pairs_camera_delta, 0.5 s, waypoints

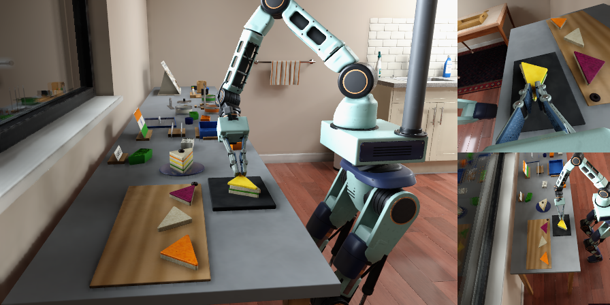R 33 50 1197, 13 82 -56, -99 4 -16, 11. Base. Camera 1270, 0 -96 -27

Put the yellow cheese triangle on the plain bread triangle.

position x=-7 y=+0 z=+0 rotation rx=+0.0 ry=-3.7 rz=-1.0 grip=-1
